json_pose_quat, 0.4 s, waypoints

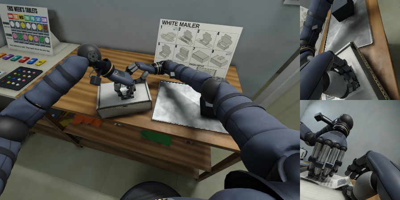R 610 -38 99, -24 83 -50, 13 54 83, 18, tips 15 29 124, 21 62 126, 4 61 125, -12 62 121, -28 64 109. L 525 -4 85, 0 9 -100, 4 99 9, 9, tips 15 -34 124, 21 -57 125, 4 -59 125, -13 -60 122, -27 -62 109. Base. Head -14 50. Camera 123 -19 516, 62 -16 -77, -24 -97 0
{"right": {"position": [0.610, -0.038, 0.099], "rotation": [0.137, 0.003, -0.867, -0.479], "gripper": 0.018, "thumb": [0.015, 0.029, 0.124], "index": [0.021, 0.062, 0.126], "middle": [0.004, 0.061, 0.125], "ring": [-0.012, 0.062, 0.121], "little": [-0.028, 0.064, 0.109]}, "left": {"position": [0.525, -0.004, 0.085], "rotation": [0.000, 0.021, 0.999, 0.046], "gripper": 0.009, "thumb": [0.015, -0.034, 0.124], "index": [0.021, -0.057, 0.125], "middle": [0.004, -0.059, 0.125], "ring": [-0.013, -0.060, 0.122], "little": [-0.027, -0.062, 0.109]}, "base": [0.000, 0.000, 0.000], "head": [-0.246, 0.873]}

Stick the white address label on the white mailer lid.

{"right": {"position": [0.617, -0.040, 0.099], "rotation": [0.132, -0.014, -0.866, -0.482], "gripper": 0.020, "thumb": [0.015, 0.026, 0.124], "little": [-0.028, 0.063, 0.109]}, "left": {"position": [0.525, -0.002, 0.076], "rotation": [-0.003, 0.022, 0.998, 0.052], "gripper": 0.015, "index": [0.022, -0.064, 0.127], "middle": [0.004, -0.064, 0.127]}, "head": [-0.245, 0.873]}
